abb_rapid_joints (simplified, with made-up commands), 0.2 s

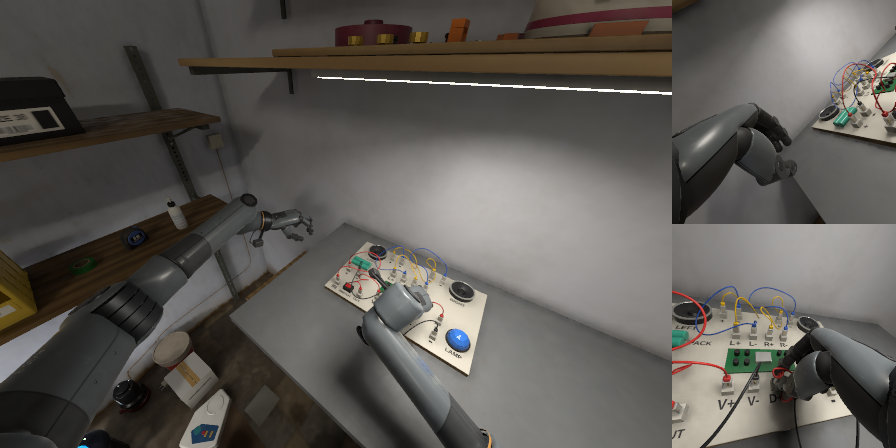R joints 5 16 -33 114 -26 -98 102, 518 -189 911, 32 12 -94, 41 -91 2, 0, tips 13 41 123, 24 55 125, 6 45 63, -13 42 57. L joints 57 38 -41 56 115 -47 -64, 751 112 983, 25 -43 -87, -42 76 -50, 22, tips 17 -28 123, 25 -66 125, 6 -66 124, -13 -40 66. Torso joints 703. Base. Head 0 36. Camera 135 1 1474, 81 0 -59, 0 -100 0
T_ROB_R: MoveAbsJ [4.7,15.9,-32.8,113.9,-25.6,-98.1,101.6], v10, fine, tool0;
T_ROB_R: g_MoveTo 0.0;
T_ROB_R: Set_thumb [13.3,41.1,122.6];
T_ROB_R: Set_index [24.2,54.8,125.2];
T_ROB_R: Set_middle [5.6,44.6,63.0];
T_ROB_R: Set_ring [-13.5,41.9,56.7];
T_ROB_L: MoveAbsJ [56.6,37.8,-40.6,56.2,115.4,-47.2,-63.5], v10, fine, tool0;
T_ROB_L: g_MoveTo 22.3;
T_ROB_L: Set_thumb [16.8,-27.5,123.4];
T_ROB_L: Set_index [25.3,-66.3,124.5];
T_ROB_L: Set_middle [5.6,-66.3,124.1];
T_ROB_L: Set_ring [-13.1,-40.4,66.3];
Set_torso [702.8];
Set_base [0.0,0.0,0.0];
Set_head [0.1,36.0];

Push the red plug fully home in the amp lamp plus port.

T_ROB_R: MoveAbsJ [5.1,15.7,-32.4,113.7,-25.2,-98.5,101.0], v10, fine, tool0;
T_ROB_R: Set_thumb [18.4,58.2,116.0];
T_ROB_R: Set_index [22.3,34.5,115.7];
T_ROB_R: Set_middle [5.6,44.7,63.1];
T_ROB_R: Set_ring [-13.3,41.2,57.5];
T_ROB_L: MoveAbsJ [56.9,37.3,-40.6,55.3,115.3,-47.4,-63.7], v20, fine, tool0;
T_ROB_L: g_MoveTo 22.1;
T_ROB_L: Set_thumb [16.9,-28.1,122.9];
T_ROB_L: Set_index [25.5,-67.2,124.7];
T_ROB_L: Set_middle [5.6,-66.0,124.1];
T_ROB_L: Set_ring [-13.3,-40.4,65.8];
